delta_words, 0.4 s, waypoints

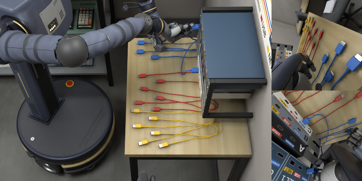R 174 1154 1031, 93 0 36, -5 99 14, 0, tips 10 36 124, 17 54 126, 6 45 63, -10 42 56, -22 41 51. L 73 1349 1132, 50 87 -4, 8 0 100, 19, tips 17 -23 107, 17 -71 108, 6 -43 74, -10 -41 66, -21 -39 60. Camera 1394, -2 84 55, 100 3 0

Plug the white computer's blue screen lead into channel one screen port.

R left 9 down 1 away 2 tipaway 0t509534483i506465480m500500500r500500500l501499501 L right 1 open 1t500500500i500499500m500500500l501500500
